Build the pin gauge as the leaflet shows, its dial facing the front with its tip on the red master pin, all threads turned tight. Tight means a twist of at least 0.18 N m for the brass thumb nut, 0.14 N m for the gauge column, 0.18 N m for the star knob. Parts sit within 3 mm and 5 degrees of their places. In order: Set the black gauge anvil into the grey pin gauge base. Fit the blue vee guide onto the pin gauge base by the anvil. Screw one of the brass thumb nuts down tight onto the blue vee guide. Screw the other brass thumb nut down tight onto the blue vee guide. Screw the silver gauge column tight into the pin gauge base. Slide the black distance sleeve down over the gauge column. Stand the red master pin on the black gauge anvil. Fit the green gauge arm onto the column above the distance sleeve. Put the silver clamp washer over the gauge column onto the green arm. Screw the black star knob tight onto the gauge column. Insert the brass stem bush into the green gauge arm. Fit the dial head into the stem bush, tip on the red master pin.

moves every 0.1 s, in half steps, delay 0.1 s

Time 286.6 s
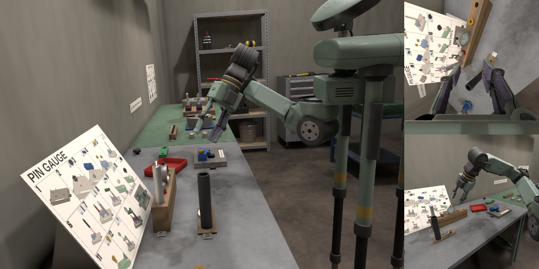C514 R499553465446581475573559535046e535529568

R488510366513446524500e429526408
R486512363523446509500e439504388
R487510368533448497500e442502366
R489510368544446486500e446510334
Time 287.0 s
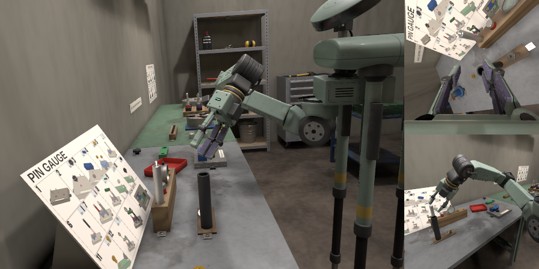C514 R496556437446574460542565564046e521532548

R488516372550446477500e464504317
R490518383547450474500
R492518391545452475500
R492532408540454478500
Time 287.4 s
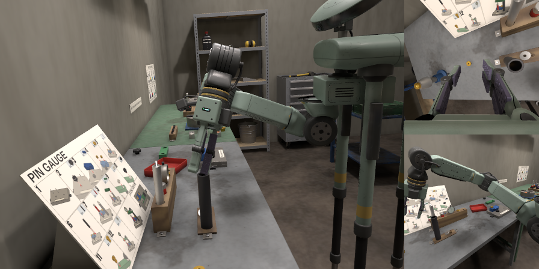C514 R493558410474593473518532593046e513533511

R493556414538450478500
R493586431531448480500
R496612454524450487500
R497624477514458493500
